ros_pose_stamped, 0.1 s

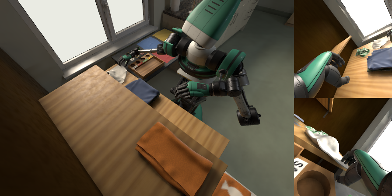R 227 -720 -6, 70 -10 -71, 70 -10 70, 48, tips 15 16 124, 21 78 125, 4 78 125, -12 79 122, -28 81 109. L 426 116 396, 24 -42 -88, -44 76 -48, 41, tips 15 -19 124, 21 -75 125, 4 -75 125, -13 -76 122, -28 -78 109. Base. Camera 824 287 949, -39 -43 -81, -69 73 -6
right_pose: {position: {x: 0.2268, y: -0.7200, z: -0.0059}, orientation: {x: 0.699, y: 0.605, z: 0.250, w: 0.287}}
right_gripper: {position: 0.0476}
right_thumb: {thumb_x: 0.0150, thumb_y: 0.0155, thumb_z: 0.1244}
right_index: {index_x: 0.0208, index_y: 0.0784, index_z: 0.1252}
right_middle: {middle_x: 0.0037, middle_y: 0.0778, middle_z: 0.1253}
right_ring: {ring_x: -0.0122, ring_y: 0.0792, ring_z: 0.1215}
right_little: {little_x: -0.0275, little_y: 0.0808, little_z: 0.1090}
left_pose: {position: {x: 0.4265, y: 0.1165, z: 0.3960}, orientation: {x: -0.250, y: 0.936, z: -0.239, w: 0.066}}
left_gripper: {position: 0.0413}
left_thumb: {thumb_x: 0.0152, thumb_y: -0.0188, thumb_z: 0.1242}
left_index: {index_x: 0.0208, index_y: -0.0751, index_z: 0.1252}
left_middle: {middle_x: 0.0038, middle_y: -0.0752, middle_z: 0.1251}
left_ring: {ring_x: -0.0129, ring_y: -0.0758, ring_z: 0.1216}
left_little: {little_x: -0.0276, little_y: -0.0777, little_z: 0.1092}
base: {forward: 0.0000, left: 0.0000, turn_left: 0.000}

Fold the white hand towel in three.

right_pose: {position: {x: 0.2270, y: -0.7209, z: -0.0065}, orientation: {x: 0.695, y: 0.604, z: 0.260, w: 0.292}}
right_gripper: {position: 0.0479}
right_thumb: {thumb_x: 0.0152, thumb_y: 0.0158, thumb_z: 0.1244}
right_index: {index_x: 0.0208, index_y: 0.0791, index_z: 0.1252}
right_middle: {middle_x: 0.0047, middle_y: 0.0772, middle_z: 0.1249}
right_ring: {ring_x: -0.0123, ring_y: 0.0790, ring_z: 0.1215}
right_little: {little_x: -0.0275, little_y: 0.0806, little_z: 0.1090}
left_pose: {position: {x: 0.4266, y: 0.1166, z: 0.3960}, orientation: {x: -0.250, y: 0.936, z: -0.239, w: 0.066}}
left_gripper: {position: 0.0411}
left_thumb: {thumb_x: 0.0153, thumb_y: -0.0183, thumb_z: 0.1242}
left_index: {index_x: 0.0208, index_y: -0.0749, index_z: 0.1252}
left_middle: {middle_x: 0.0039, middle_y: -0.0753, middle_z: 0.1251}
left_ring: {ring_x: -0.0129, ring_y: -0.0759, ring_z: 0.1215}
left_little: {little_x: -0.0276, little_y: -0.0778, little_z: 0.1091}
base: {forward: 0.0000, left: -0.0001, turn_left: 0.000}
